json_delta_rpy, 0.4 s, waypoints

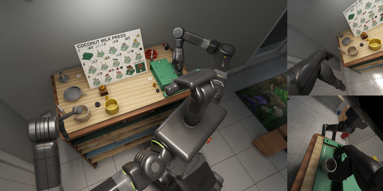R 336 -429 89, 1 1 -100, -72 69 0, 59, tips 15 10 124, 24 84 125, 6 84 126, -10 41 64, -22 40 58. L 371 367 320, 0 0 -100, -98 18 0, 96, tips 15 12 123, 21 -106 124, 4 -106 125, -13 -107 122, -28 -104 102. Base. Camera -60 351 977, 37 -41 -83, -72 -69 1

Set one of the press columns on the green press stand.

{"right": {"position": {"x": 16.0, "y": 5.0, "z": 17.3}, "rotation": {"roll": 0.0, "pitch": 0.0, "yaw": -5.3}, "grip": 0.44, "thumb": {"thumb_x": 0.1, "thumb_y": 6.3, "thumb_z": 0.1}, "index": {"index_x": 0.0, "index_y": -3.9, "index_z": 0.0}, "middle": {"middle_x": 0.0, "middle_y": -4.1, "middle_z": -0.9}, "ring": {"ring_x": 0.0, "ring_y": -1.0, "ring_z": 2.6}, "little": {"little_x": 1.1, "little_y": -1.0, "little_z": 1.6}}, "left": {"position": {"x": -0.2, "y": 0.2, "z": 0.0}}, "base": {"forward": 0.0, "left": -0.1, "turn_left": 0.0}}
